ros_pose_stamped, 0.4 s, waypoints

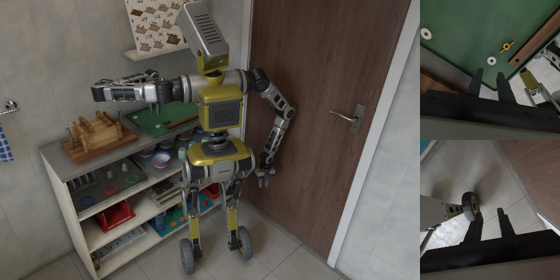R 81 -330 466, 0 0 -100, 0 -100 0, 30. L 332 246 923, 0 0 -100, -64 -77 0, 29. Base. Camera -1228 371 1743, 81 -23 -55, -27 -96 0
right_pose: {position: {x: 0.0811, y: -0.3305, z: 0.4658}, orientation: {x: 1.000, y: 0.000, z: 0.001, w: 0.001}}
right_gripper: {position: 0.0301}
left_pose: {position: {x: 0.3317, y: 0.2456, z: 0.9228}, orientation: {x: -0.939, y: 0.343, z: 0.000, w: 0.002}}
left_gripper: {position: 0.0285}
base: {forward: 0.0000, left: 0.0000, turn_left: 0.000}

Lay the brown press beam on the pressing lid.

right_pose: {position: {x: 0.0810, y: -0.3302, z: 0.4656}, orientation: {x: 1.000, y: 0.000, z: 0.001, w: 0.000}}
left_pose: {position: {x: 0.3306, y: 0.1174, z: 0.8700}, orientation: {x: -0.846, y: 0.534, z: 0.001, w: 0.002}}
